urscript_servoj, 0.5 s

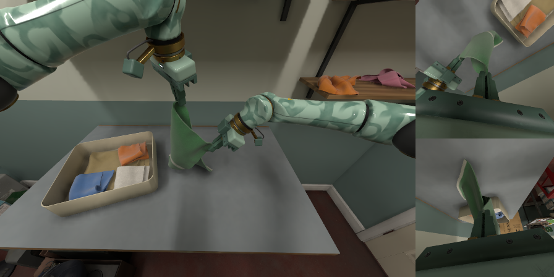R joints 102 33 -99 97 -84 54 129, 511 -16 216, 8 63 -77, -99 -1 -10, 3. L joints 117 22 -79 91 136 -125 65, 513 75 394, 31 -2 -95, 71 66 22, 3. Torso joints 332. Base. Head 0 40. Camera 154 0 557, 77 0 -64, 0 -100 0
servoj([1.7832, 0.5826, -1.7325, 1.7001, -1.4684, 0.9481, 2.2510]) # right
rq_move(248) # right
servoj([2.0435, 0.3880, -1.3857, 1.5932, 2.3720, -2.1766, 1.1310]) # left
rq_move(249) # left
set_torso([0.332])
set_base([0.000, 0.000, 0.0000])
set_head([0.0010, 0.6984])

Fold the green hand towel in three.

servoj([1.9289, 0.6071, -1.7820, 1.7859, -1.5901, 1.0018, 2.3423]) # right
rq_move(254) # right
servoj([2.1191, 0.4183, -1.4611, 1.6230, 2.3535, -2.0855, 1.4175]) # left
rq_move(253) # left
